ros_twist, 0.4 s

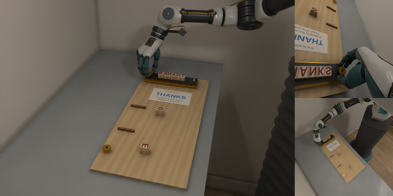R 447 -533 46, 0 0 -100, 86 52 0, 28, tips 14 25 124, 24 68 126, 6 68 126, -10 40 66, -21 39 59. Base. Camera 774 592 654, -23 -82 -53, -96 26 1

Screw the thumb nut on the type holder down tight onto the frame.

twist: {linear: {x: -0.002, y: -0.001, z: 0.001}, angular: {x: 0.00, y: 0.00, z: -0.06}}
gripper: {position: 0.021}
thumb: {thumb_x: 0.002, thumb_y: 0.012, thumb_z: 0.000}
index: {index_x: 0.000, index_y: -0.015, index_z: 0.000}
middle: {middle_x: 0.000, middle_y: -0.013, middle_z: 0.000}
ring: {ring_x: 0.000, ring_y: 0.000, ring_z: 0.000}
little: {little_x: 0.000, little_y: 0.000, little_z: 0.000}
cmd_vel: {linear: {x: 0.000, y: 0.000}, angular: {z: 0.000}}
